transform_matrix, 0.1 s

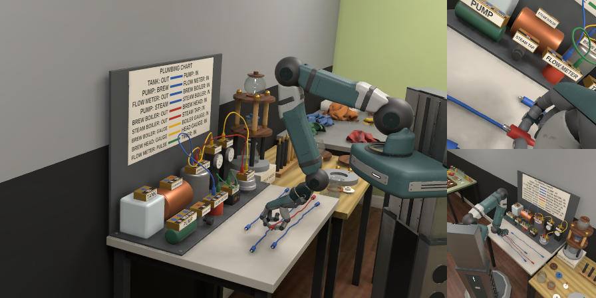R 335 -187 25, 13 7 -99, 66 -75 4, 0, tips 16 36 105, 19 58 107, 6 45 64. Base. Camera 965 1376 777, -26 -93 -27, -97 25 6
matrix: 0.738 0.662 0.134 0.335 0.659 -0.749 0.069 -0.187 0.146 0.037 -0.989 0.025; gripper: 0.000; thumb: 0.016 0.036 0.105; index: 0.019 0.058 0.107; middle: 0.006 0.045 0.064
base: 0.000 0.000 0.000

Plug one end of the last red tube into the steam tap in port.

matrix: 0.624 0.770 0.132 0.352 0.778 -0.628 -0.014 -0.177 0.072 0.112 -0.991 0.040; thumb: 0.020 0.056 0.093; index: 0.022 0.039 0.095; middle: 0.006 0.045 0.063
